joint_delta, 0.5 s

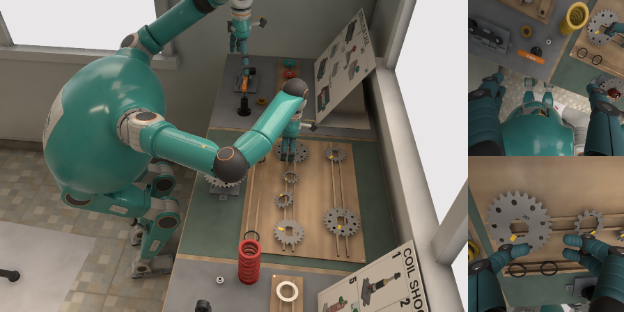R joints 119 83 -64 98 -78 103 -26, 534 -301 44, -2 -2 -100, -33 -94 2, 46, tips 0 -32 129, 12 31 131, -12 31 131. L joints 157 33 -66 71 -62 115 -8, 438 -53 251, 0 0 -100, 0 -100 0, 126, tips 0 75 145, 12 -74 147, -12 -74 147. Torso joints 258. Base. Camera 162 -1197 958, 16 70 -70, 98 -22 0

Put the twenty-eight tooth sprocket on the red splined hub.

R486465490462466480486499t500500500i500500500m500500500
